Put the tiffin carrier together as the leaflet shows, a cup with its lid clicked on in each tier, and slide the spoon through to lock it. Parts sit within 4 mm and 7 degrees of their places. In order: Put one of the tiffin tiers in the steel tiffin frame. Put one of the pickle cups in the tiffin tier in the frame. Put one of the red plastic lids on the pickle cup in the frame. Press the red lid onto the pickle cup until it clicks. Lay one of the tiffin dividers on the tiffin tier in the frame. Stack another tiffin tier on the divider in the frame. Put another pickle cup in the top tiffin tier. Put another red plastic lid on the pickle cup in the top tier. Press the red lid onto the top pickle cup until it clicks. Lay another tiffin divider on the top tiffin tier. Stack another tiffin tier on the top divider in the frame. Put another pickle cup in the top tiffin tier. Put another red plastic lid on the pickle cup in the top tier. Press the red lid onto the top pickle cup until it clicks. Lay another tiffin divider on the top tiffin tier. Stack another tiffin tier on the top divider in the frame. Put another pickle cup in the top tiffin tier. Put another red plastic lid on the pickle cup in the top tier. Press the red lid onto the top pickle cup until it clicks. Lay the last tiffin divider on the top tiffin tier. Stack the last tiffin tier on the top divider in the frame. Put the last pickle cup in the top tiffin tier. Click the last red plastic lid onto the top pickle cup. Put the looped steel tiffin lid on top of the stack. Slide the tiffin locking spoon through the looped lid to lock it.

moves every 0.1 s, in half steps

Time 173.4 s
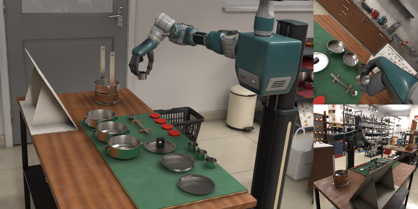C520 R485617672499600499415499448034t515521624i524570625m506572626r490543556l478542551e532592761

R451468594501510502500
R450468597501508502500t501515497i499494499m500491498
R450466597500508500500t501514497
R452468596500508500500t501513497m500492497
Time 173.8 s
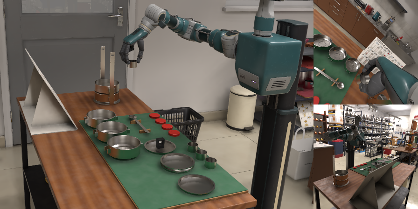C520 R474610693499600499411499454034t515521624i524570625m506572626r490543556l478542551e542588768

R452470596501510502500t501512498i499495499
R450474597501510502500m500493498
R450478597500508500500
R451486598500508500500t500514497m500493498
